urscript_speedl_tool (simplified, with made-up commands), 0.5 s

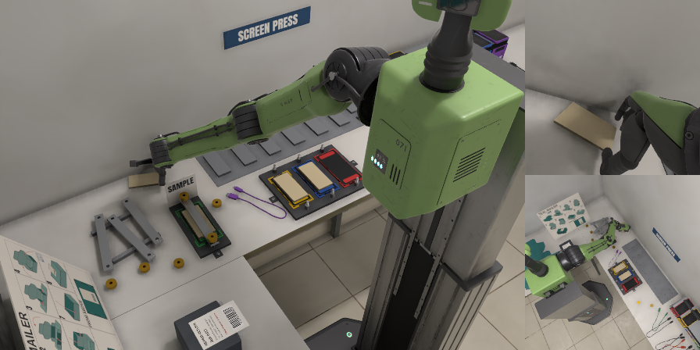R -316 1109 1134, -8 100 4, -18 -6 98, 36, tips 15 12 112, 15 81 113, 6 43 74, -10 40 66. Base. Camera 1128, 0 70 71, 100 1 0

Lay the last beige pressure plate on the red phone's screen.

speedl(in_tool([-0.002, -0.002, 0.024, 0.05, 0.01, -0.01]), a=5)
rq_move(160)
set_thumb([0.000, 0.000, 0.000])
set_index([0.000, 0.000, 0.000])
set_middle([0.000, 0.000, 0.000])
set_ring([0.000, 0.000, 0.000])
set_base([0.000, 0.000, 0.000])
